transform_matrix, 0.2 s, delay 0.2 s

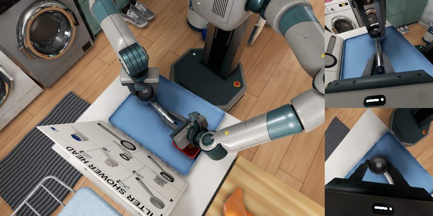R 600 58 54, -10 -10 -99, -70 72 0, 75. L 609 191 26, -6 -82 -58, -100 7 0, 26. Base. Camera 836 433 806, -28 -33 -90, -70 71 -4
right matrix: -0.710 -0.697 -0.103 0.600 -0.690 0.717 -0.097 0.058 0.142 0.002 -0.990 0.054; gripper: 0.075
left matrix: -0.041 -0.997 -0.061 0.609 -0.574 0.073 -0.816 0.191 0.818 0.002 -0.575 0.026; gripper: 0.026
base: 0.000 0.000 0.000

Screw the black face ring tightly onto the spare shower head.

right matrix: -0.717 -0.697 -0.017 0.600 -0.697 0.717 -0.007 0.056 0.017 0.007 -1.000 0.051; gripper: 0.065
left matrix: -0.040 -0.997 -0.060 0.609 -0.574 0.072 -0.815 0.191 0.818 0.002 -0.576 0.026; gripper: 0.000
